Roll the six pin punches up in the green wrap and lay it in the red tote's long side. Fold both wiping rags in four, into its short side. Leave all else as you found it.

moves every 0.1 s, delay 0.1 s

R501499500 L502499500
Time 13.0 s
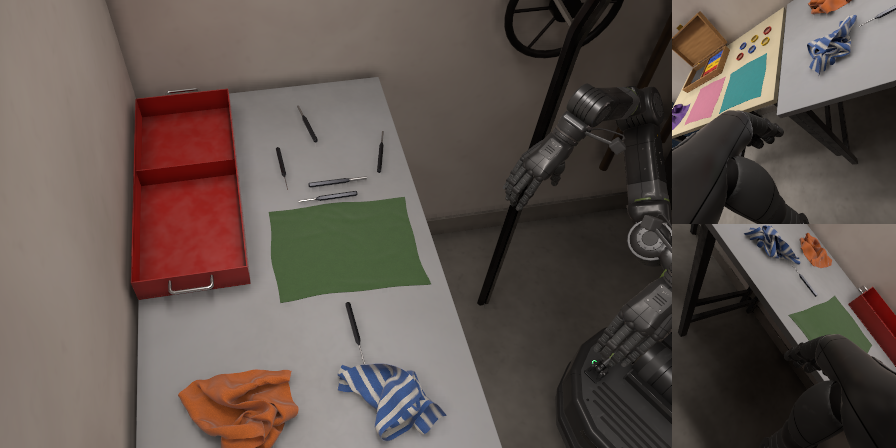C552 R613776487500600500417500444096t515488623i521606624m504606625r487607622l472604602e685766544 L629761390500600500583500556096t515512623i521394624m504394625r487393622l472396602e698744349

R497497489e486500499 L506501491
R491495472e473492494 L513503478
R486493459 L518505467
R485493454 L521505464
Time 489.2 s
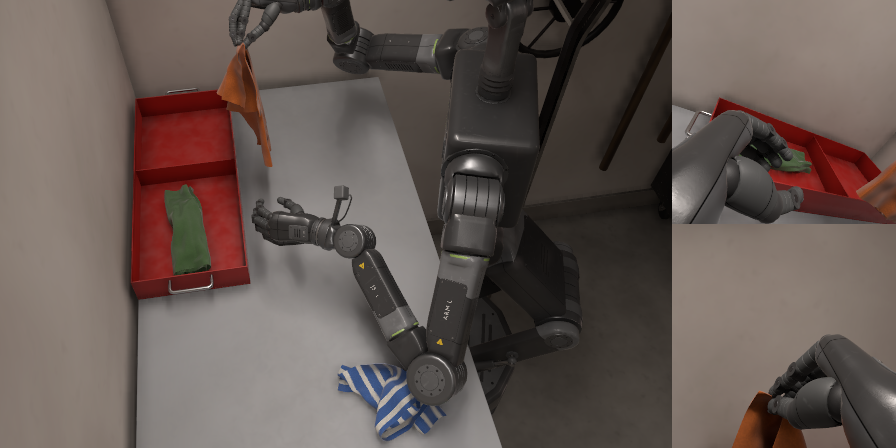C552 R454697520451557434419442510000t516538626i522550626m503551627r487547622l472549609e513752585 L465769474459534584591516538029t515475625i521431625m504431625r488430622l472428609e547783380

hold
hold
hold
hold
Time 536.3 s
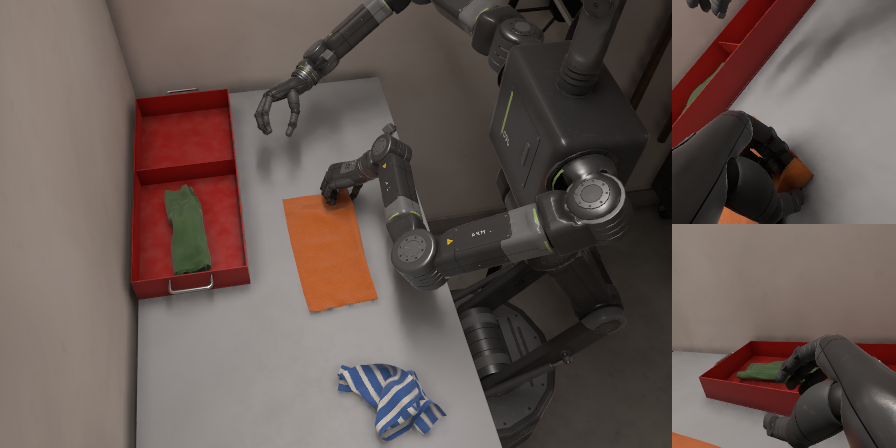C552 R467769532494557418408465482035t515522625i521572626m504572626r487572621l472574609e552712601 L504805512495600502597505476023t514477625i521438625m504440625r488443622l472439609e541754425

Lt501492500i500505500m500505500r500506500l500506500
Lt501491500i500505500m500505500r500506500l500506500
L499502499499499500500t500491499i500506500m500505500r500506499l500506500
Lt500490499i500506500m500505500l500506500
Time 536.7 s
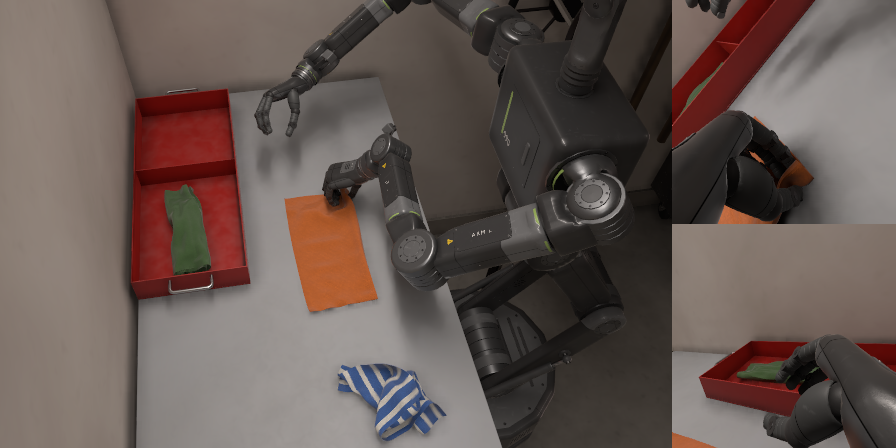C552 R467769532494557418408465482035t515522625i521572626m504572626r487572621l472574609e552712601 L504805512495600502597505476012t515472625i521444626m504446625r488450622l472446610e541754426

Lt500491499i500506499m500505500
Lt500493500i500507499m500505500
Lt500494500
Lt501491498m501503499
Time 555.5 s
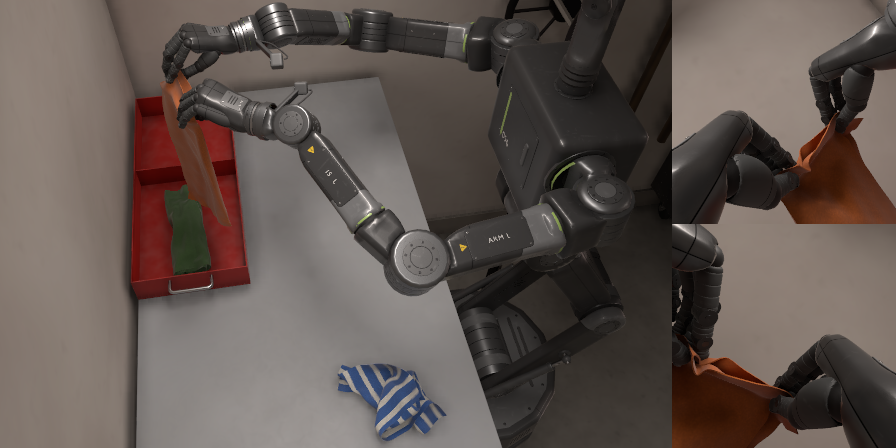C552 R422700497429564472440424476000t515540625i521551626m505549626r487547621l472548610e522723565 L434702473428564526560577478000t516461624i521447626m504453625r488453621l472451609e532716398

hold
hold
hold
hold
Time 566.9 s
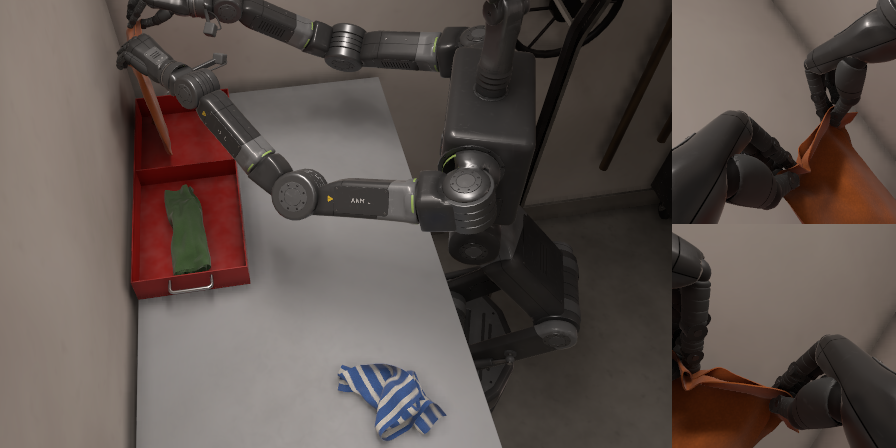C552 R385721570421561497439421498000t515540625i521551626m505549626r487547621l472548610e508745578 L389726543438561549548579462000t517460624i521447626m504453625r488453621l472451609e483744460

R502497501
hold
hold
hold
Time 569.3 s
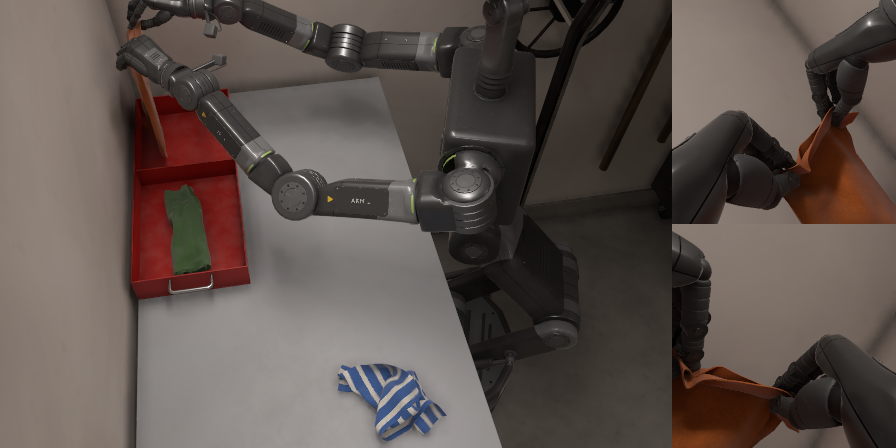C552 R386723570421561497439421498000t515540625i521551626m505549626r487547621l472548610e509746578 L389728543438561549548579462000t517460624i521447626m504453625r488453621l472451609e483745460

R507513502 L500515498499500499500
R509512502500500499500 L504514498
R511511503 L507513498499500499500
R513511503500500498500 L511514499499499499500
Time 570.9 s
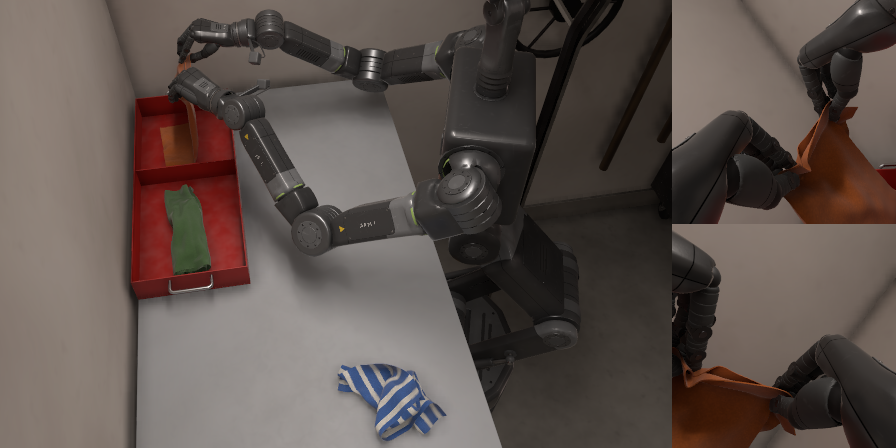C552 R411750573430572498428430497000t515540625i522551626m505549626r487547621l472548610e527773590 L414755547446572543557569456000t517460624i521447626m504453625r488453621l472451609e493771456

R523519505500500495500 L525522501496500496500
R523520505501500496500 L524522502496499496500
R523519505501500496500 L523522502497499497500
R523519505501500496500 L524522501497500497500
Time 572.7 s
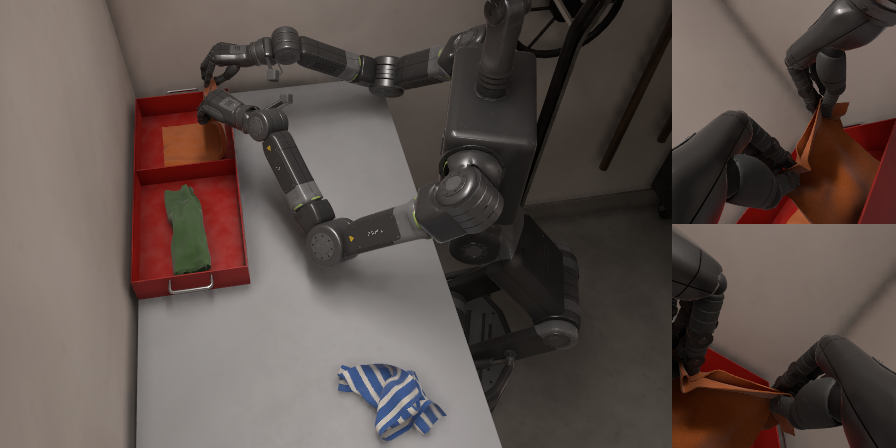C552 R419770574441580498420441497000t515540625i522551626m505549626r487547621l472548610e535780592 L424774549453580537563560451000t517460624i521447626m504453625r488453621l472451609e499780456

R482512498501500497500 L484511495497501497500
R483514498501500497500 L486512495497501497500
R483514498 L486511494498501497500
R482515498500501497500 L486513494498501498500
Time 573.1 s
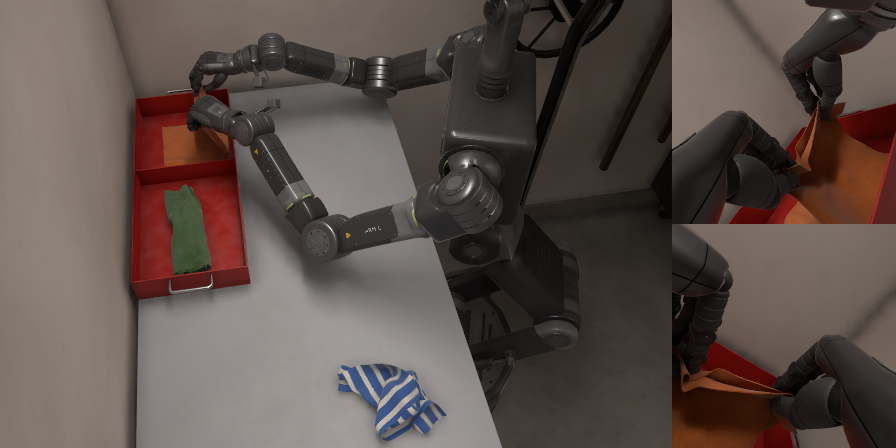C552 R411776573444583498417444496000t515540625i522551626m505549626r487547621l472548610e530777589 L418779548457583535565556448000t517460624i521447626m504453625r488453621l472451609e497776456

R483515498501501497500 L486513494498501498500
R485513498501500497500 L487513495497501497500
R487513499501500497500 L489512496497501497500
R488511500500500497500 L491510496497501498500
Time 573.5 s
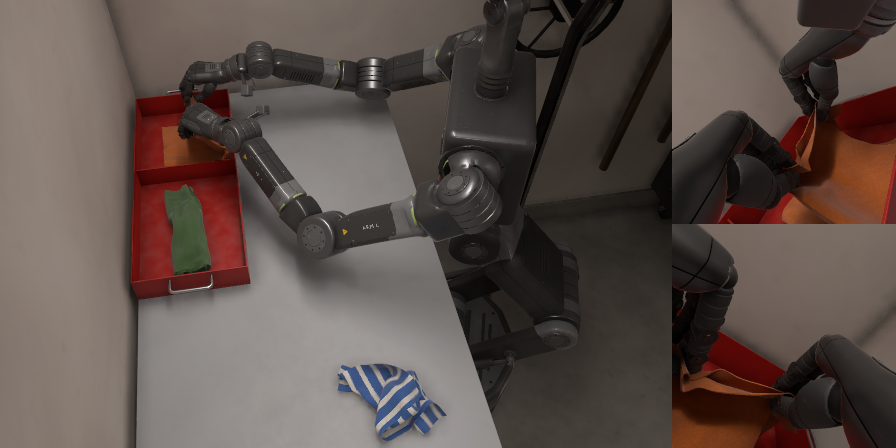C552 R405783573448586498414448496000t515540625i522551626m505549626r487547621l472548610e525774585 L412784547460586533566552445000t517460624i521447626m504453625r488453621l472451609e494773457

R490512499500500497500 L491511496498501498500t504461477
R490511500501500498500 L491511496498500497500
R489512499501499498500 L491512496498500497500
R489512499501499497500 L492511496497501498500
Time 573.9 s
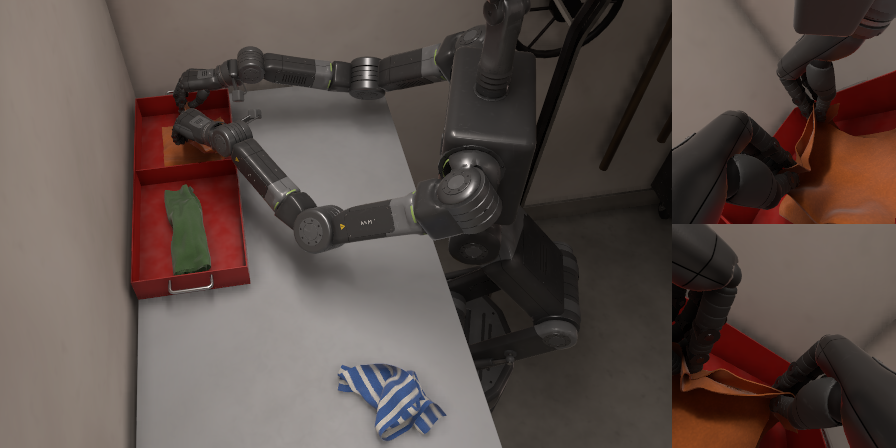C552 R400789572452588497412452496000t515540625i522551626m505549626r487547621l472548610e521771582 L408789546464588532567548443000t517460624i521447626m504453625r488453621l472451609e493770459

R490511500501500497500 L492510496497501498500
R494506500 L495506496
hold
hold
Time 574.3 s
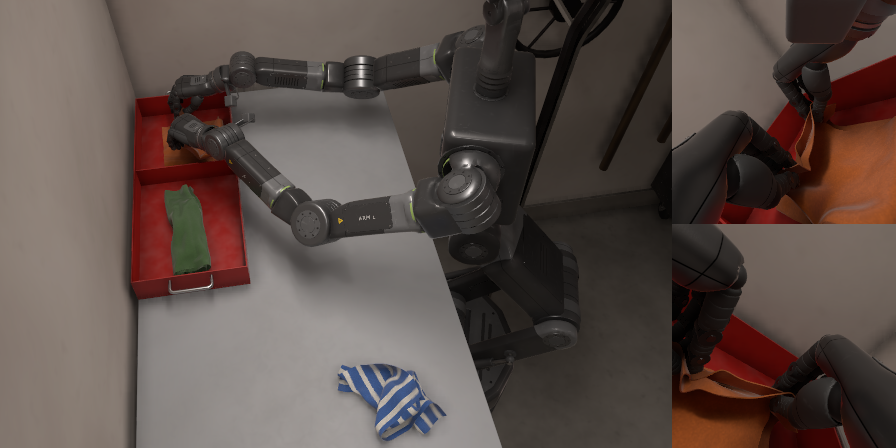C552 R397792571455589498411454495000t515540625i522551626m505549626r487547621l472548610e519769579 L406792546465589530567546441000t517460624i521447626m504453625r488453621l472451609e492768460

hold
L501500497
R500499502t505538479i497478489m500490494r500502500l500502500 L500500496t503465481i498524489m501509494r500498501l500498500
R498499501t502518491i499496497m499502497r499511501l498511501 L498500496t501484492i499508496m500496498r499491501l499491501
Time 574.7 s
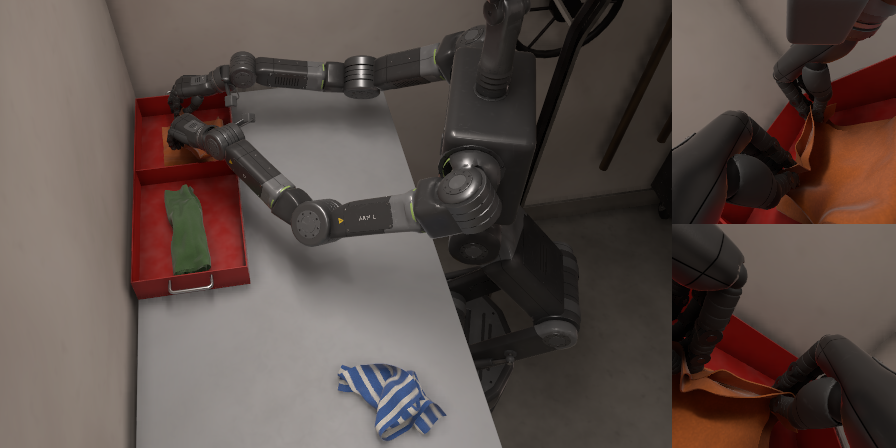C552 R398792572454589498411454495000t515540625i522551626m506549626r487547621l472549610e519769579 L406792546465589530567546442000t517460624i521447627m504453625r488453621l472451609e492768460

R496498500t500493499i499512500m498511499r500516501l497520501 L496500496t499507499i500489500m500483500r499479502l499481501
R496497500t499483499i499517500m498515499r500517501l500519500 L495499496t498517501i500485500m500479500r500483500l500482500
R496498499t499480500i499518499m499517500r501510499 L496499497t498522502i500482499m501481500r501490499
R496498498t500486501i500511500m499512501r500509499l501506499 L496498498t499514501i500490498m500491500r501493499l501493499
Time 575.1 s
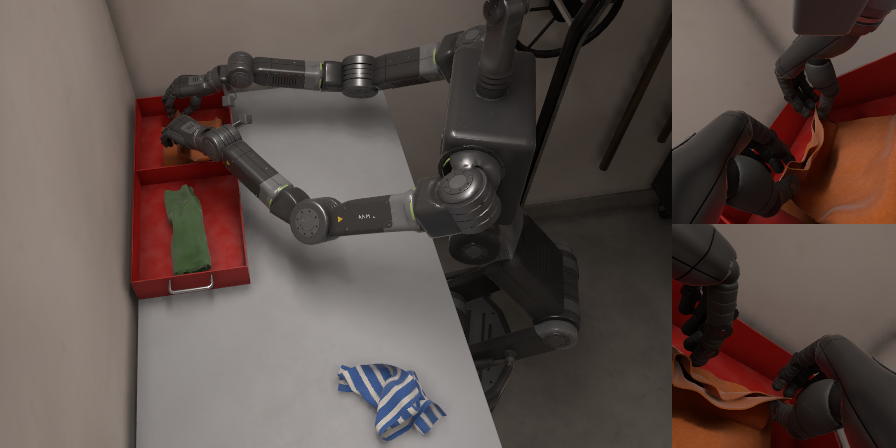C552 R396792572454589498411454495023t515528624i521567626m504564624r487565622l471569610e517767578 L404792545465589529567545441025t515472624i521432627m504432625r487434622l472432610e491766461

R496498498t500496501i500503500l501503499 L497498499t500504500i500498499l501496499
R497498498i500499500m500501501r500504500 L496498499m500501500e496491502
R497499497t500501500 L496498499e495489501
R497498498 L496499498e495490501
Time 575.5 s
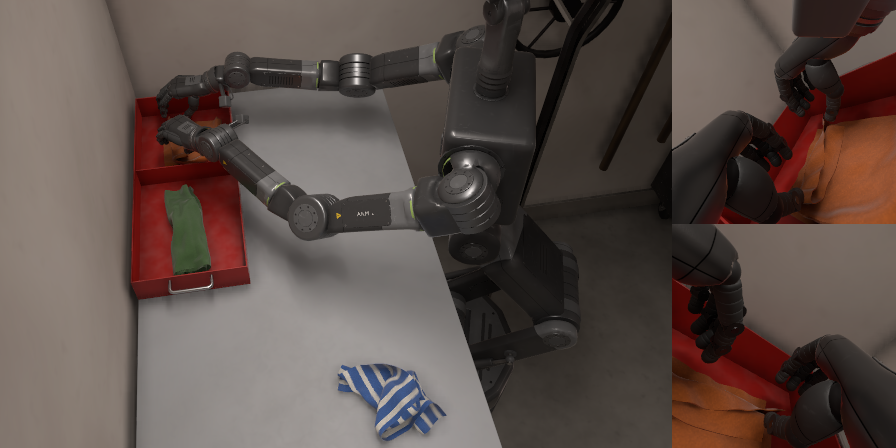C552 R394793572454589498411454495032t515523625i521570625m504570626r487570621l472572609e515765576 L402792545465589529567545441032t515477624i521430625m504430625r488429622l473428609e490763461

R496498498 L496499498e497492502
R497498499 L496499497e498493504
R497498498 L496498498e498493504
R497498498 L497498499e497492504
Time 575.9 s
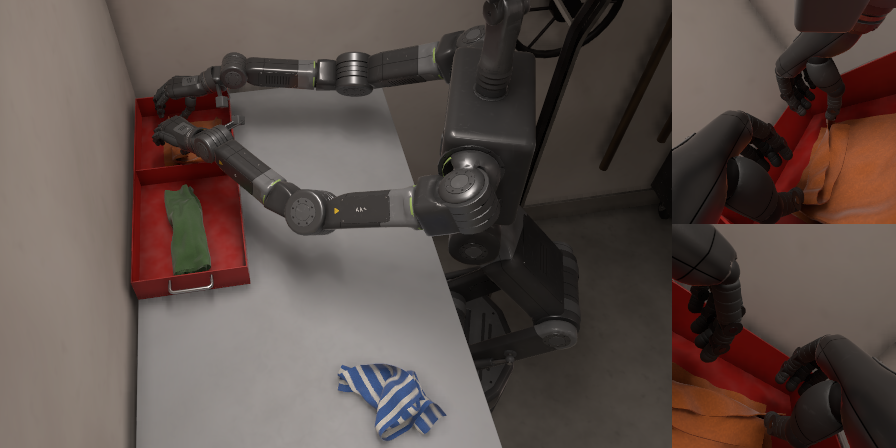C552 R392792571454589498411454495031t515523624i521570625m504570626r487570621l472572609e513762575 L399792544466589529567545441032t515477624i521430625m504430625r488429622l473428609e489761462

R498499498 L498499499
hold
hold
hold
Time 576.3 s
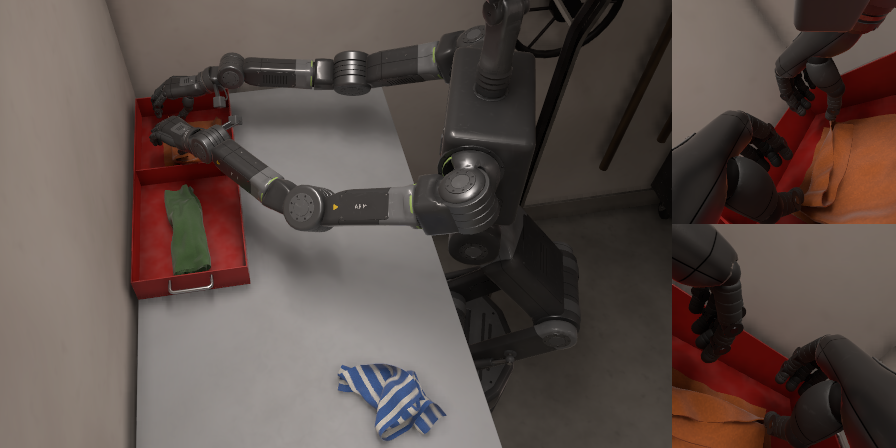C552 R391792571454589498411454495031t515523624i521570625m504570626r487570621l472572609e512761574 L398792544465589529567545441032t515477624i521430625m504430625r488429622l473428609e488759462

hold
hold
hold
R502498500 L502498499
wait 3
R503492499 L503491498
R503485499 L504483498
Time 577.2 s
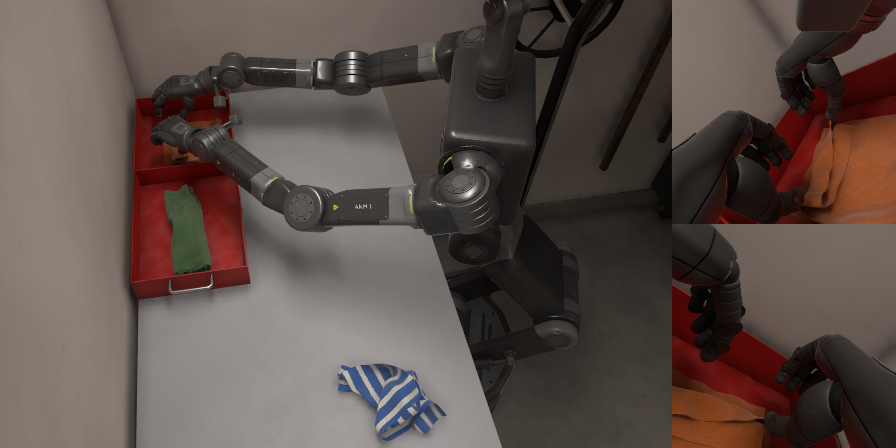C552 R391792571454589498411454495031t515523624i521570625m504570626r487570621l472572609e513762574 L399792544466589529567545441032t515477624i521430625m504430625r488429622l473428609e488759462

R504480499 L504478498
R504480499 L504478498
R504480499 L504479498
R503481500 L504480498
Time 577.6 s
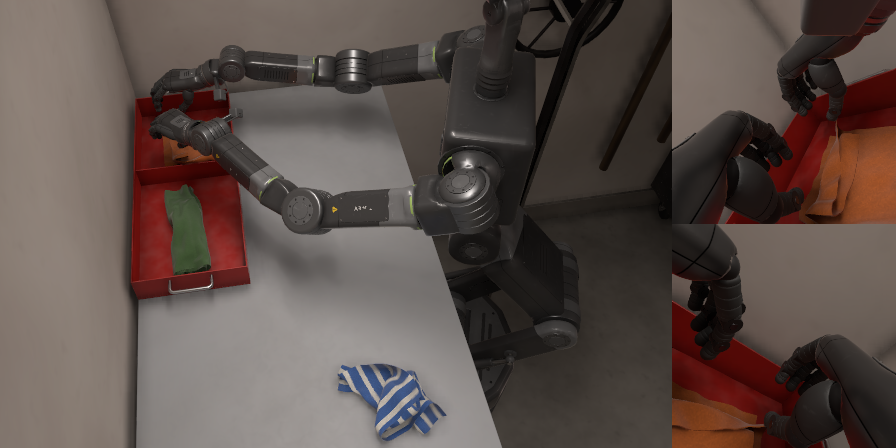C552 R392785571454589498411454495031t515523624i521570625m504570626r487570621l472572609e513761577 L400784544465589529567545441032t515477624i521430625m504430625r488429622l473428609e487758459

R502487499 L503487498
L502494499
hold
hold
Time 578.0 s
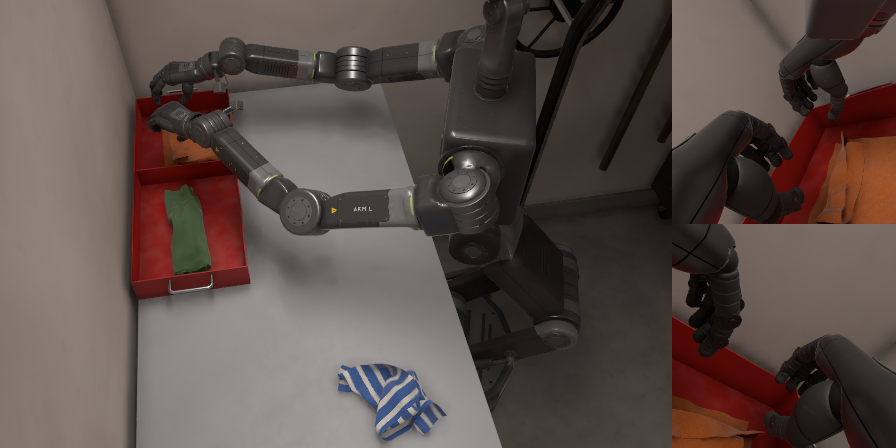C552 R392781571454589498411454495031t515523624i521570625m504570626r487570621l472572609e513760577 L400780544466589529567545441032t515477624i521430625m504430625r488429622l473428609e487757458

hold
R508499496500501499500t500505500i500495500m500494500r500495500l500495500 L510489491501499500500
R514499492500502497500 L519480484501498501500
R518499490500502496500t500505500i500495500m500494500r500495500l500495500 L524475478502497502500
R517498490500502496500t500505500i500495500m500494500r500495500l501495500e506507506 L524475479502498502500
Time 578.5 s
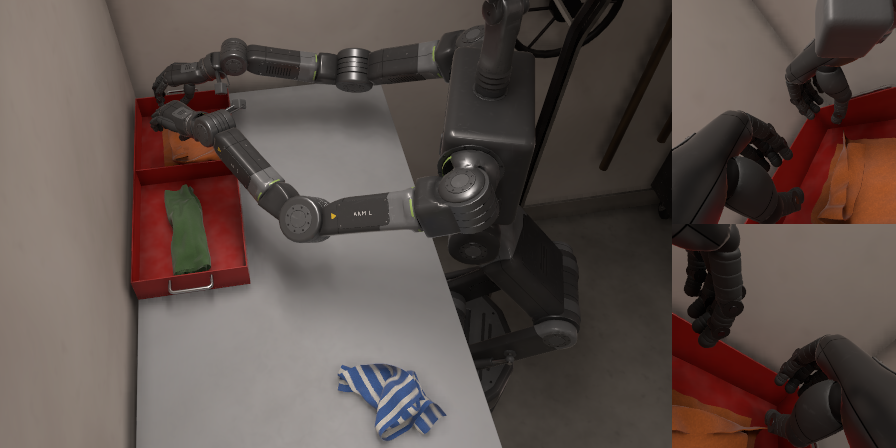C552 R395782570457590499410457497023t515527624i521566625m504565626r487566621l472568609e515764578 L405776540464588530568547443032t515477624i521430625m504430625r488429622l473428609e487761450

R517501491500502496500t500504500i500495500m500494500r500495500l501495500 L523476479501498502500
R516502491501502496500t500504500i500495500m500494500r500495500l500495500 L523477480501498502500e502504475
R517505489500503496500t500504500i500494500m500494500r500495500l500495500 L523478480501497501500e502503476
R518507487500503496500t500504500i500494500m500494500r500495500l500495500 L522480478501497501500
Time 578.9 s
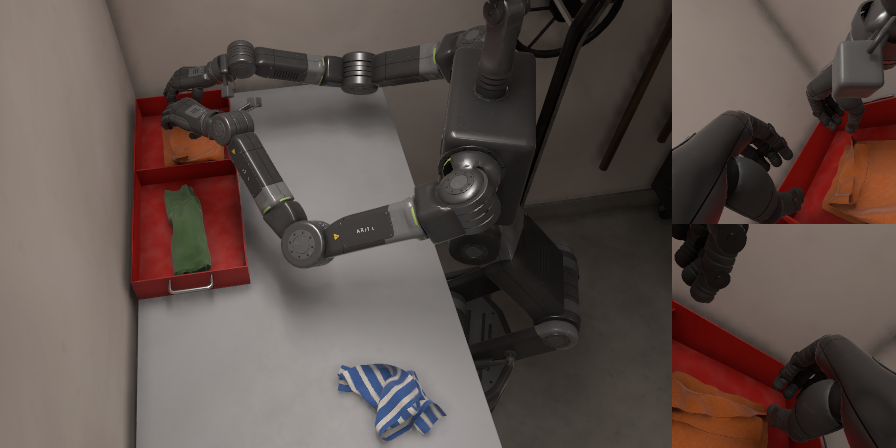C552 R402783566461592500408461499012t515532624i521560626m504558626r487560621l472562609e518768580 L413766532460587530568550447032t515477624i521430625m504430625r488429622l473428609e488764439

R518510486500503496500t500505500i500494500m500494500r500495500l500495500 L522481477501497501500
R517511486500503496500t500505500i500494500r500495500l500495500 L522482477501497501500
R517514485500504496500t500505500i500495500r500495500l500495500 L523482478501497501500
R515516486500503497500t500505500 L522484479501496501500
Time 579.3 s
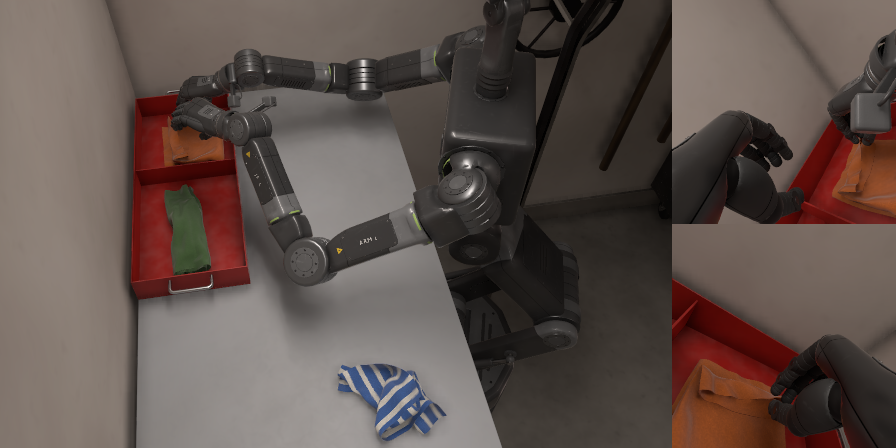C552 R409787560467594502406467504000t515538625i521553626m504551626r487554622l472556609e521773579 L422759522457585530570552451032t515477624i521430625m504430625r488429622l473428609e489766431

R511516490500502498500m500499499 L517487483
R507515494t501511496i499493497m500497498 L512491488500498500500
R504514496t502519492i499489495m500495497 L509494492
R503515497t503524489i499486494m501494497 L509495493499498500500
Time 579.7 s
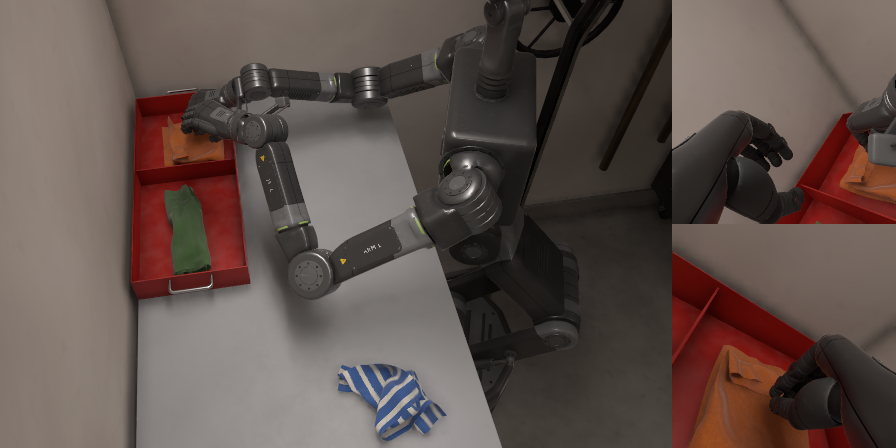C552 R413794557469595503405469507000t515542624i521551626m504550625r487551622l472553609e523777577 L428754516456585529571553454032t515477624i521430625m504430625r488429622l473428609e490767426

R503515498t502518492i499488495m501496498 L508495493
R502514499t501508497i499493498m500498500 L508495494500498500500
R501508499t500499500i498498499m499500500 L505496496
Ri499497499
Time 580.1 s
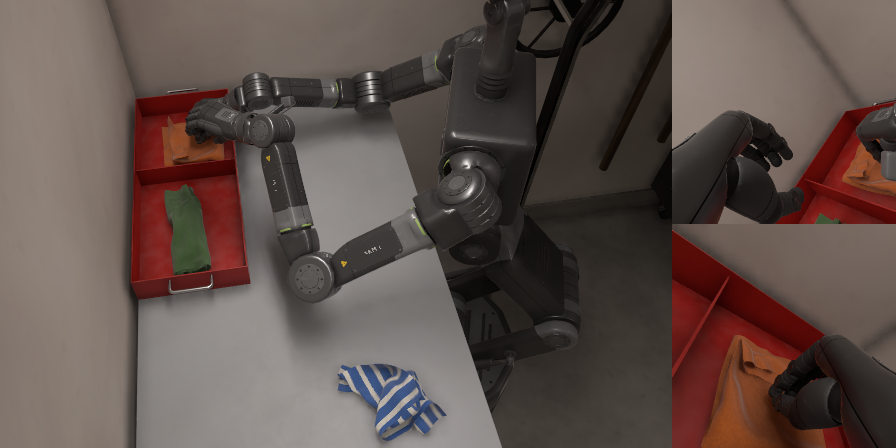C552 R413800556469595502405469507000t515544623i522552626m504549625r487551622l472553609e525779576 L430753513455585528572553455032t515477624i521430625m504430625r488429622l473428609e491767425

R501499500t500500499
L501499500
hold
hold
hold
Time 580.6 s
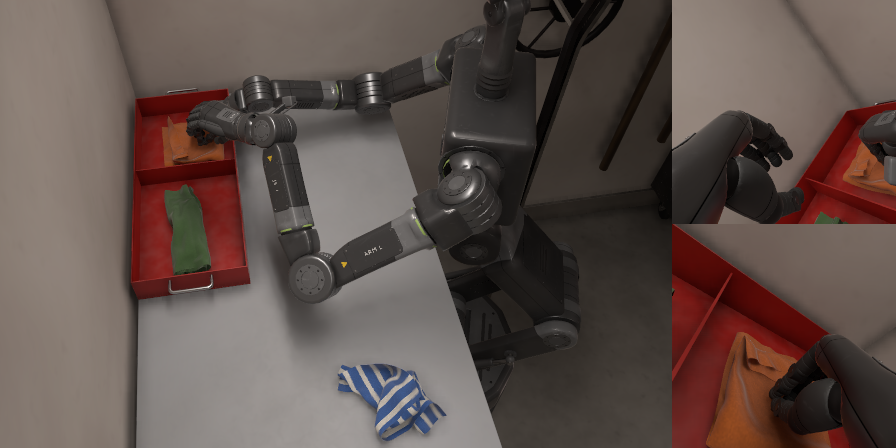C552 R413801556469595502405469507000t514540624i521549625m504549624r487551622l472553609e525779576 L431753513455585528572553455032t515477624i521430625m504430625r488429622l473428609e491767425

R501498501 L501499501
Ri501500500
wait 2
R499500492500501500500i500501500
R498501485500502500500
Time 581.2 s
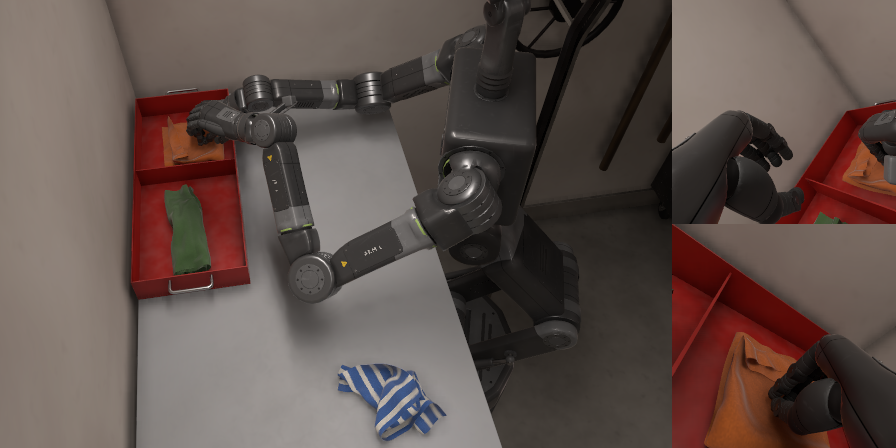C552 R413800556469595502405469507000t514540623i522549625m504549624r487551622l472553609e525779576 L430753513455585528572553455032t515477624i521430625m504430625r488429622l473428609e491767425

R496502481500502500500
R495502483500502500500
R493501489i500501500
R492500493
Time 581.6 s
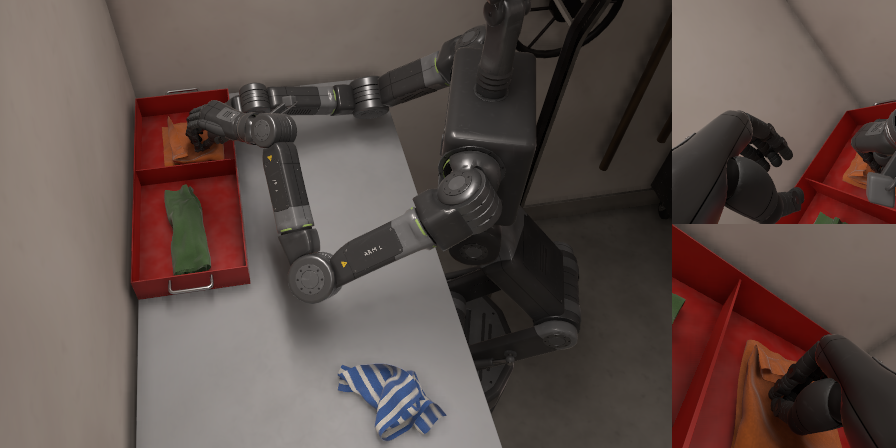C552 R411802549469595503405469509000t514540624i522549625m504549624r487551622l472553609e522779570 L430753513455585528572553455032t515477624i521430625m504430625r488429622l473428609e491767425

R492499497t500503499
R491498497
R491499498
R491498498
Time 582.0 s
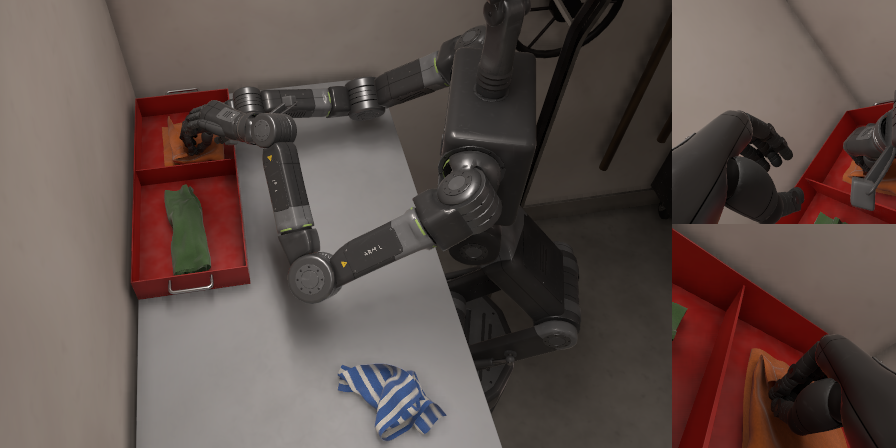C552 R407802548469595503405469509000t514540624i522549625m504549624r487551622l472553609e519776567 L430753513455585528572553455032t515477624i521430625m504430625r488429622l473428609e491767425

R491499499i500499500m501498500r500496500l500498500
R491499499t502518493i499492496m501494498l500496500
R491498499500501501500t505532484i498484492m501491496 L501499500
R491498500500501502500t506538478i497479489m501489494
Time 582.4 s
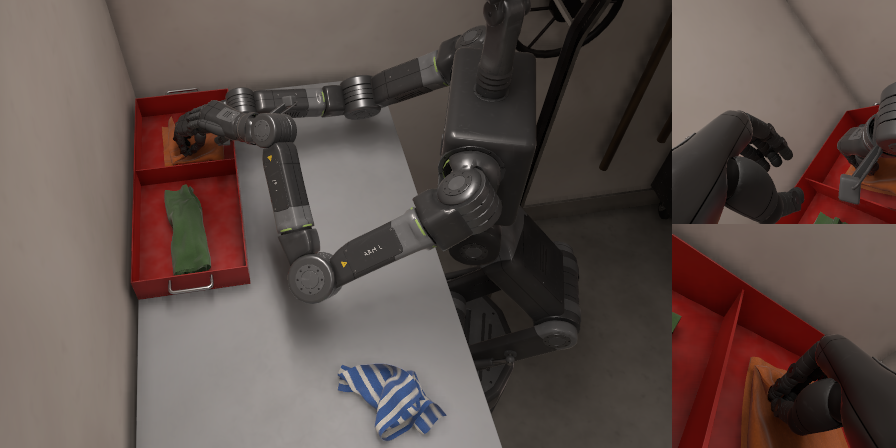C552 R403802547469595503405469509000t514542623i522549625m504548625r487548622l472550609e516773565 L430753513455585528572553455032t515477624i521430625m504430625r488429622l473428609e491767425

R491498501
R491498502500500502500t507533480i498477488
R491498502
R491498502501500502500
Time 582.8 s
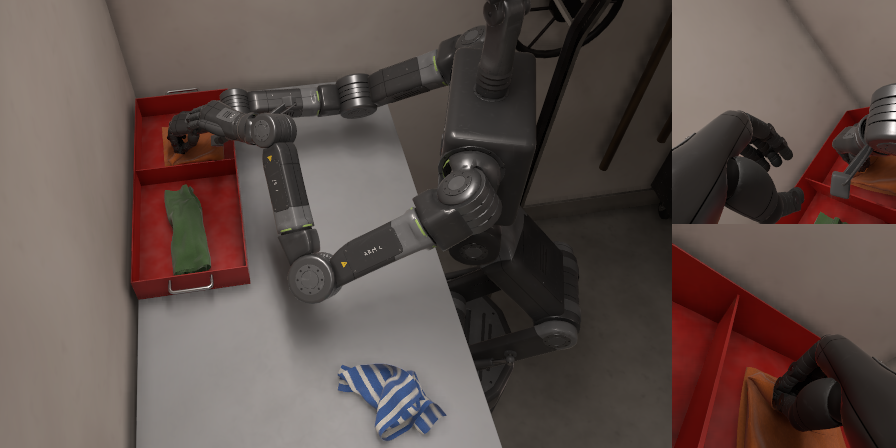C552 R398802548467594504406467510000t513547622i521549625m503548625r487547622l472549609e514769562 L430753513455585528572553455032t515477624i521430625m504430625r488429622l473428609e491767425

R495498501
hold
hold
hold
hold
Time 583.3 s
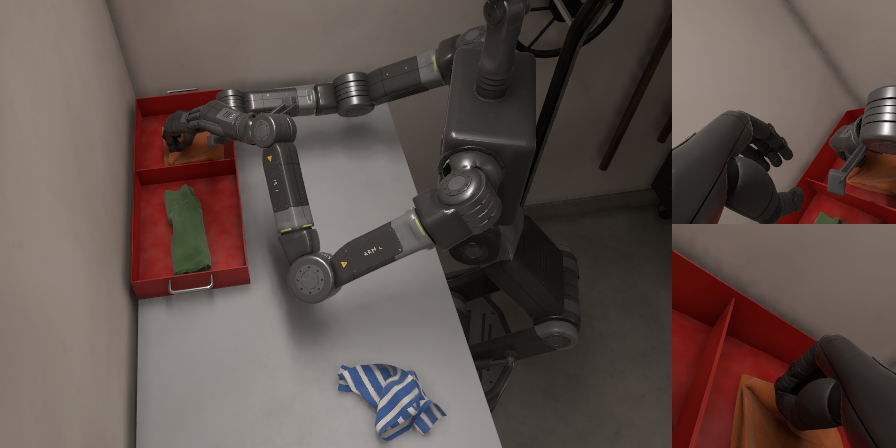C552 R396802548466594504407466510000t513547622i521549625m503548625r487547622l472549609e513768562 L430753513455585528572553455032t515477624i521430625m504430625r488429622l473428609e491767425

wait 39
R497499499500500501500
R493498498500500502500
R491498496500500503500
R492498497500500503500e493486494
R492496497500500503500e493486496
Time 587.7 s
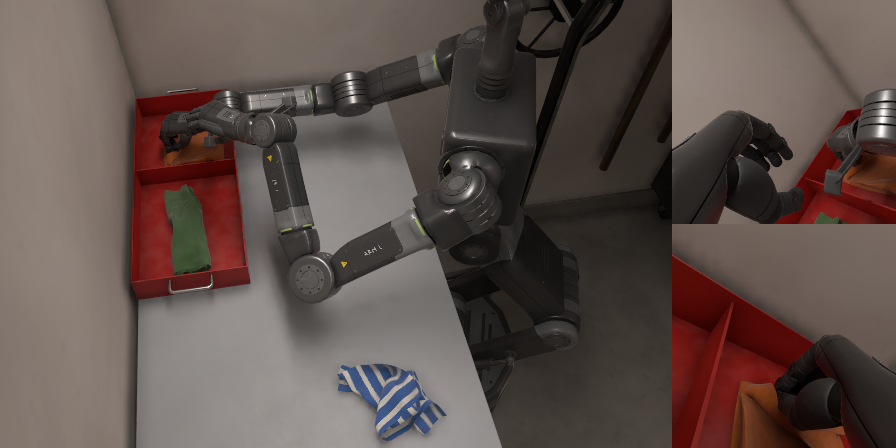C552 R393802547463593504408463510000t513547622i521549625m503548625r487547622l472549609e510764559 L430753513455585528572553455032t515477624i521430625m504430625r488429622l473428609e491767425

R492494498500500504500e494487496
R494494498500500504500e495491495
R494490499500500504500e496491497
R497485500500500504500e497493503
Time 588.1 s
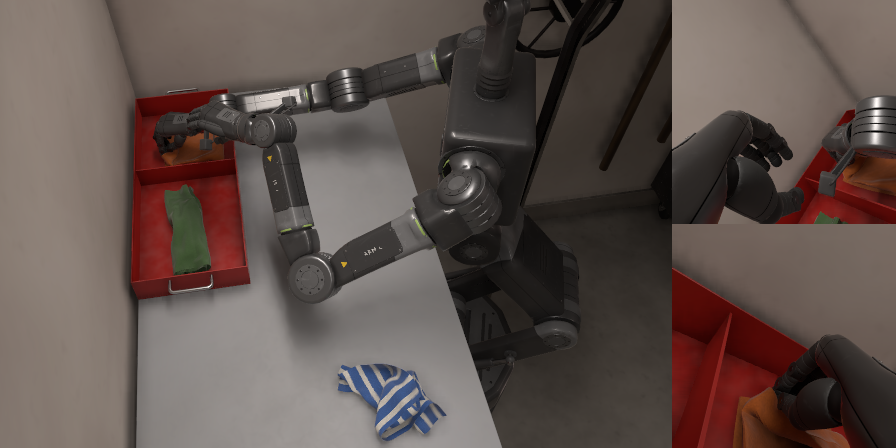C552 R389800546459591505409459510000t513547622i521549625m503548625r487547622l472549609e508760558 L430753513455585528572553455032t515477624i521430625m504430625r488429622l473428609e491767425

R500481500500500503500e499497507
R501477501500500503500
R502479501
R502486502
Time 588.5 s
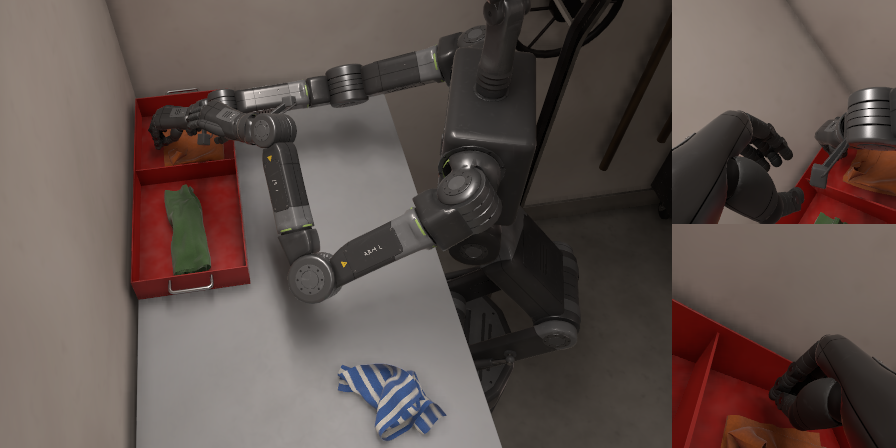C552 R388792546455589505411455509000t513547622i521549625m503548625r487547622l472549609e509759561 L430753513455585528572553455032t515477624i521430625m504430625r488429622l473428609e491767425

Rt507531481i497480489m502491494r500504500l500503500
Rl500504500
Rt507532480r500503500
Rt507529483i497482490m501491494
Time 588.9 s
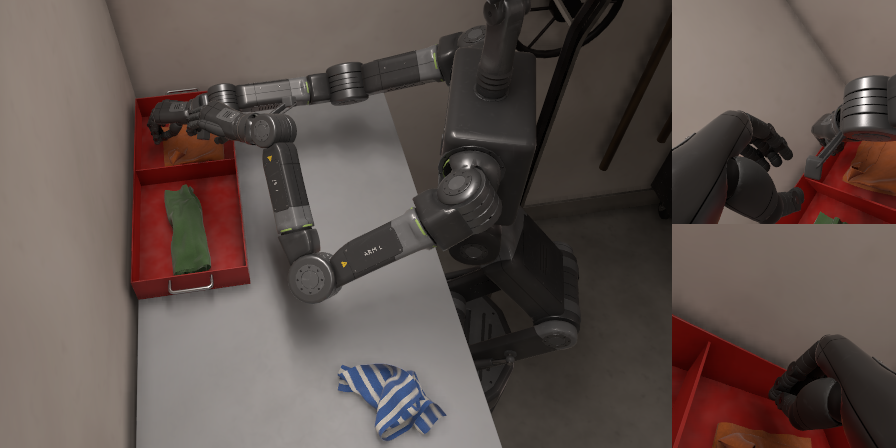C552 R388790547455589505411455509000t513548621i522549625m504550625r487550621l472552609e509759562 L430753513455585528572553455032t515477624i521430625m504430625r488429622l473428609e491767425

R501498501t504521488i498486493m500493496
R502498503t503513493i499491496m499495498 B500500502
R503498507501501501500t502504497i501494498m499498499 B500500505
R504499511501502501500t502496500i503498500m500500501 B500500508
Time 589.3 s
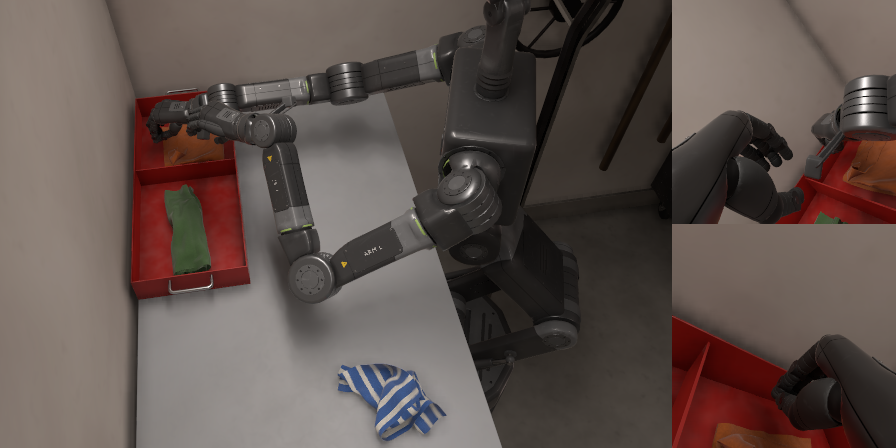C552 R388790547455589505411455509000t513548621i521551626m503550625r487551621l472553609e509760562 L430753513455585528572553456032t515477624i521430625m504430625r488429622l473428609e491767425

R505500514500502500500t500495500i500500501 B500500510
R506499518500503500500 B500500512
R506499520500503500500 B499500514
R507498523500503500500 B499500516
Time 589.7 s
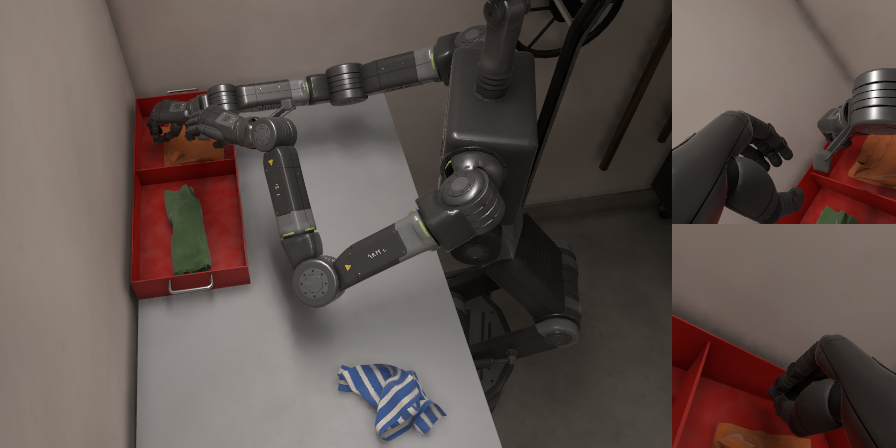C552 R388790547454589505412454509000t513542621i522550626m503551626r487551621l472553609e508762564 L430753508454585526574553458032t515477624i521430625m504430625r488429622l473428609e494767422

R508499525500504500500t501500500 B499500518
R509499529500504500500m500500499 B500500520
R508499530500504500500i500501500 B500500522
R509499532500505500500i500501500 B500500523
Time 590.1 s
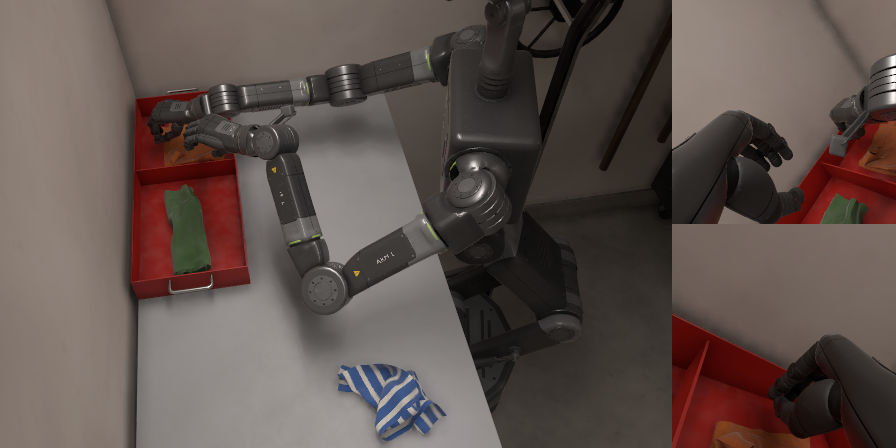C552 R389790547454589505412454509000t513542621i522550625m503551626r487551621l472553609e507765567 L430753500453585524576553462032t515477624i521430625m504430625r488429622l473428609e498767417

R509499532500505500500t501501501i500501500m500499500 B499501524
R510498533500505500500 B499501524
R510498533500505500500i500502501e508503522 B499500524
R510498533500505500500 B499500525
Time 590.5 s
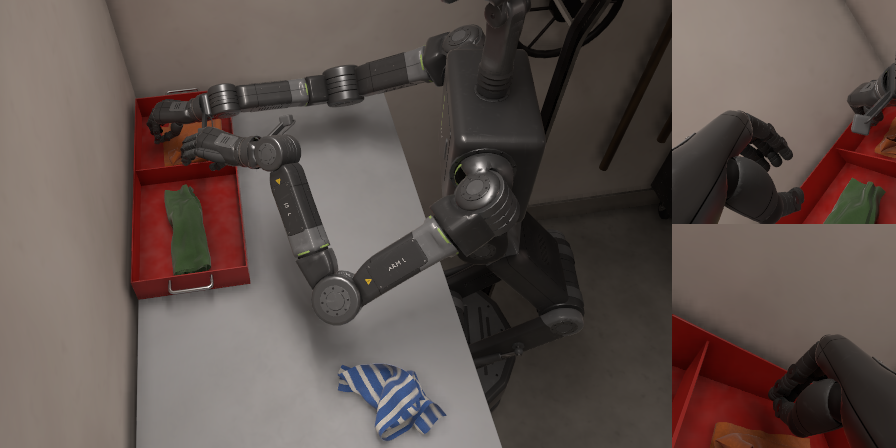C552 R389790547454589505412454509000t513541622i522548625m503550626r487551621l472553609e506768570 L430753490451585520578553467032t515477624i521430625m504430625r488429622l473428609e504767411

R509500534500505500500t501501499m501499499 B499500525
R509500532500505500500 B500500524
R509498532500505500500 B500500523
R509499531500505500500t501501500 B499500522
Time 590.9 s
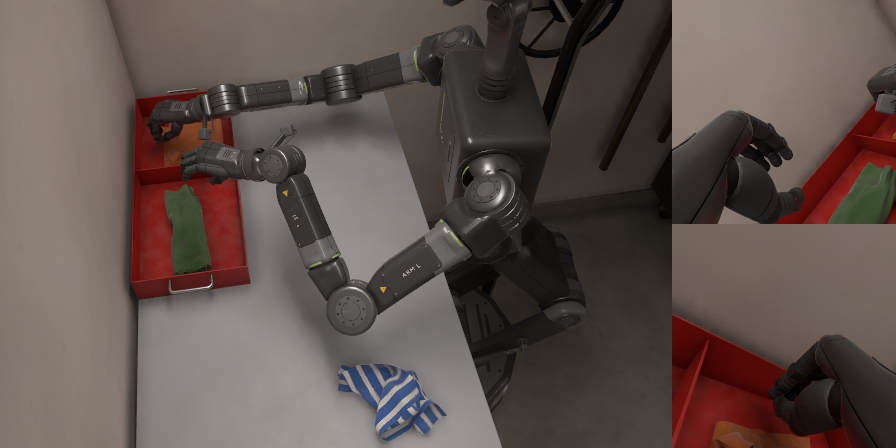C552 R388790547454589505412454509000t513542622i522550626m504551626r487551621l472553609e504770573 L431753479450585517580553473032t515477624i521430625m504430625r488429622l473428609e510767406

R509499528500505500500i500499500 B499500521
R508498526500504500500 B499500519
R507498524500504500500 B500500517
R506499522500503500500 B500500516
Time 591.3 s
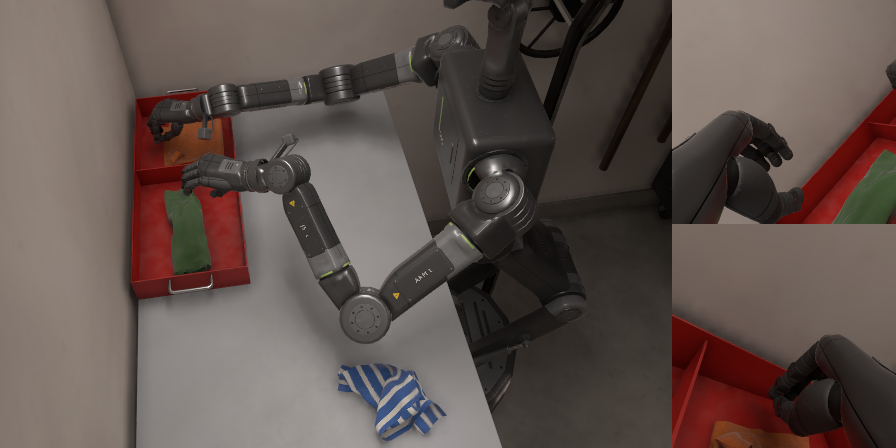C552 R389790548454589505412454509000t513542622i522550626m504551626r487551621l472553609e504771575 L432753471449585514582553478032t515477624i521430625m504430625r488429622l473428609e516767403

R505499519500503500500t501502500 B500501514
R505499515 B499501512
R505498511500502500500 B499500509
R504498508 B500500507
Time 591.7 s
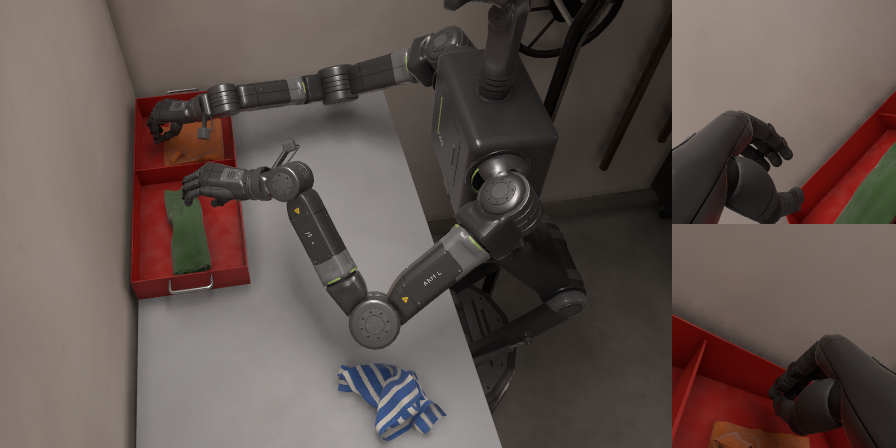C552 R389790547455589505412454509000t513543622i522550626m504551626r487551621l472553609e503772576 L433753465448585512583553481032t515477624i521430625m504430625r488429622l473428609e519767400

R502499506
B500500501
R501499500t502501500m500498499
Ri499498499
